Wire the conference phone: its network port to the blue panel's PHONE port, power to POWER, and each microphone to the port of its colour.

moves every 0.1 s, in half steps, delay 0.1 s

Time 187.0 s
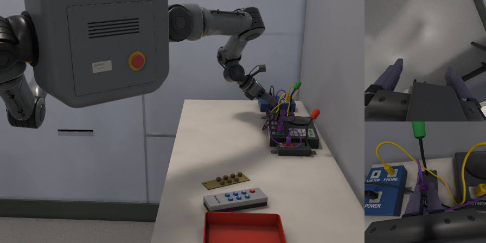C521 R593647690580560506508500400015e555557632 L379636647500600500580500560094e383610562

R501504501
R503508503
R503510503
R501510501
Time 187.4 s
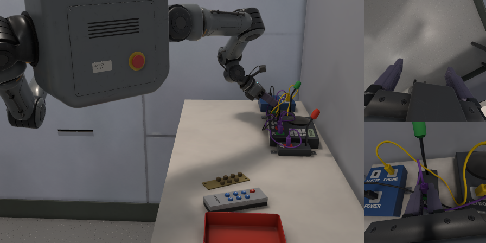C521 R594647690580560506508500400015e555558632 L379636647500600500580500560094e383610562

R500510500
R500510500
hold
R499504501
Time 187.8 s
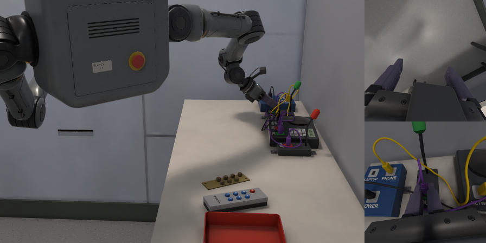C521 R594649690580560506508500400015e555560632 L379636647500600500580500560094e383610562

hold
hold
R500512500
R500520500
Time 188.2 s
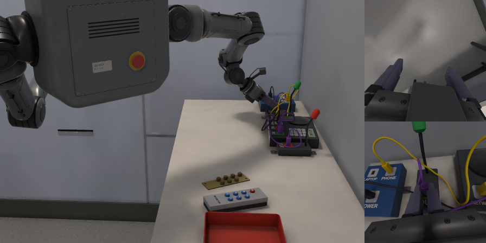C521 R594650690580560506507500400015e554561631 L379636647500600500580500560094e383610562

R500524500
R500524500
hold
hold
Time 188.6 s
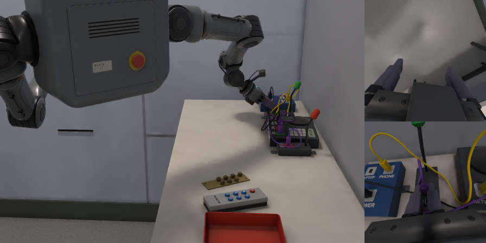C521 R594652690581559506507500400015e554564631 L379636647500600500580500560094e383610561

R500508500
R500500500
hold
hold
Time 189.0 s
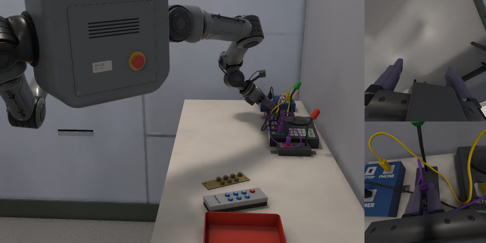C521 R594652690580559506508500400015e554563631 L379636647500600500580500560094e383610562

hold
R499500501499500501510
R499500501499500501508
hold
